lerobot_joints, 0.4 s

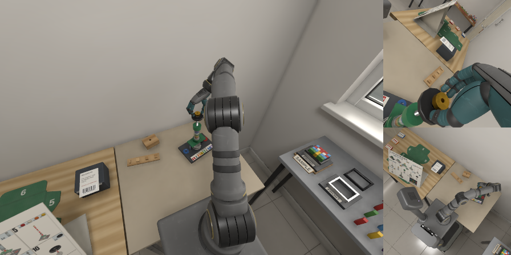R joints 14 38 -21 67 45 99 -121, 486 -111 266, -3 4 -100, 6 100 4, 32, tips 12 17 105, 18 62 105, 3 62 105. Torso joints 578. Base. Camera 13 126 750, 62 -27 -74, -40 -92 0
{"j1.pos": 14.5, "j2.pos": 37.8, "j3.pos": -20.7, "j4.pos": 67.2, "j5.pos": 45.3, "j6.pos": 99.2, "j7.pos": -121.2, "grip.pos": 40, "thumb_x.pos": 12.4, "thumb_y.pos": 16.9, "thumb_z.pos": 104.6, "index_x.pos": 17.8, "index_y.pos": 61.9, "index_z.pos": 105.4, "middle_x.pos": 3.3, "middle_y.pos": 61.9, "middle_z.pos": 105.2, "t1.pos": 578.5, "forward.pos": 0.0, "left.pos": 0.0, "turn_left.pos": 0.0}

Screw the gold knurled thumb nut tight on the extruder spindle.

{"j1.pos": 14.6, "j2.pos": 38.9, "j3.pos": -20.2, "j4.pos": 65.4, "j5.pos": 44.6, "j6.pos": 100.8, "j7.pos": -122.2, "grip.pos": 37, "thumb_x.pos": 12.3, "thumb_y.pos": 20.0, "thumb_z.pos": 104.6, "index_x.pos": 17.8, "index_y.pos": 59.4, "index_z.pos": 105.4, "middle_x.pos": 3.3, "middle_y.pos": 59.3, "middle_z.pos": 105.2, "t1.pos": 578.5, "forward.pos": 0.1, "left.pos": -0.1, "turn_left.pos": 0.0}
